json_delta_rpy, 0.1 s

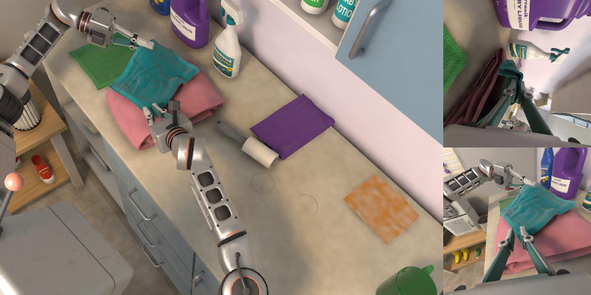R 658 357 106, 20 88 -43, 98 -22 0, 15. L 789 545 131, 59 -76 -28, 17 -22 96, 5. Camera 275 -238 1050, 41 34 -85, 73 -68 8

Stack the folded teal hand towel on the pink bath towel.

{"left": {"position": {"x": 1.0, "y": 2.9, "z": -1.1}, "rotation": {"roll": 0.0, "pitch": 0.0, "yaw": 0.5}, "grip": 0.00}}
